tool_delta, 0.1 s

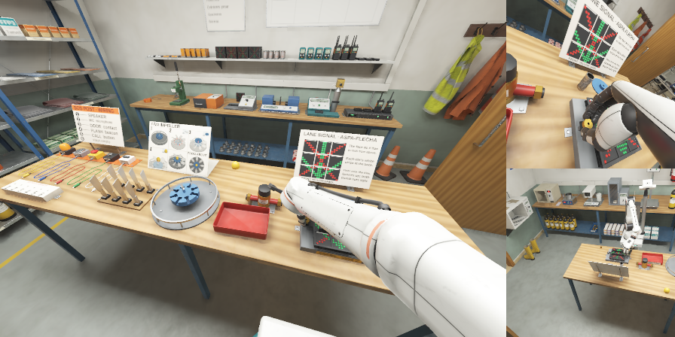R 220 580 439, 4 100 3, 73 -5 68, 16, tips 21 47 176, 34 84 178, 8 84 177, -14 57 90, -30 56 81. Base. Camera 655, 0 59 81, 100 0 0

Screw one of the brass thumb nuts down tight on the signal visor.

R501501499500498545485t501513497i499492498m501494499r500500496l501501496 B500500500
